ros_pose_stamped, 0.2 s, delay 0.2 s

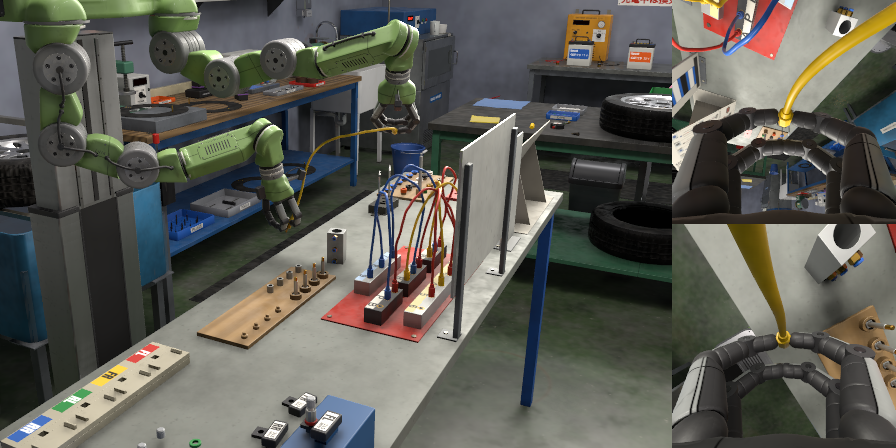R 439 148 96, 10 19 -98, 88 -47 -1, 9, tips 17 -12 131, 18 13 131, -18 4 129, -18 -6 129. L 667 328 343, -15 34 -93, -91 -41 0, 10, tips 17 13 130, 18 -12 130, -18 -5 129, -18 5 128. Base. Camera 1338 -1328 720, -43 84 -34, 89 45 1
right_pose: {position: {x: 0.4394, y: 0.1482, z: 0.0957}, orientation: {x: -0.853, y: -0.511, z: -0.090, w: 0.057}}
right_gripper: {position: 0.0090}
right_thumb: {thumb_x: 0.0172, thumb_y: -0.0124, thumb_z: 0.1305}
right_index: {index_x: 0.0184, index_y: 0.0126, index_z: 0.1309}
right_middle: {middle_x: -0.0184, middle_y: 0.0036, middle_z: 0.1292}
right_ring: {ring_x: -0.0184, ring_y: -0.0063, ring_z: 0.1289}
left_pose: {position: {x: 0.6666, y: 0.3277, z: 0.3432}, orientation: {x: -0.823, y: 0.535, z: 0.162, w: 0.104}}
left_gripper: {position: 0.0095}
left_thumb: {thumb_x: 0.0168, thumb_y: 0.0133, thumb_z: 0.1299}
left_index: {index_x: 0.0184, index_y: -0.0122, index_z: 0.1301}
left_middle: {middle_x: -0.0184, middle_y: -0.0049, middle_z: 0.1288}
left_ring: {ring_x: -0.0184, ring_y: 0.0054, ring_z: 0.1285}
base: {forward: 0.0000, left: 0.0000, turn_left: 0.000}

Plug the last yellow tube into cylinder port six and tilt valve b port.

right_pose: {position: {x: 0.4408, y: 0.1253, z: 0.1073}, orientation: {x: -0.873, y: -0.477, z: -0.085, w: 0.049}}
right_gripper: {position: 0.0000}
right_thumb: {thumb_x: 0.0192, thumb_y: 0.0066, thumb_z: 0.1175}
right_index: {index_x: 0.0164, index_y: -0.0174, index_z: 0.1059}
right_middle: {middle_x: -0.0184, middle_y: -0.0224, middle_z: 0.1065}
right_ring: {ring_x: -0.0184, ring_y: 0.0200, ring_z: 0.1074}
left_pose: {position: {x: 0.6644, y: 0.3060, z: 0.3145}, orientation: {x: -0.897, y: 0.430, z: 0.093, w: 0.044}}
left_gripper: {position: 0.0000}
left_thumb: {thumb_x: 0.0184, thumb_y: -0.0006, thumb_z: 0.1210}
left_index: {index_x: 0.0164, index_y: 0.0099, index_z: 0.1151}
left_middle: {middle_x: -0.0184, middle_y: 0.0141, middle_z: 0.1148}
left_ring: {ring_x: -0.0184, ring_y: -0.0126, ring_z: 0.1155}
base: {forward: 0.0001, left: -0.0001, turn_left: 0.000}
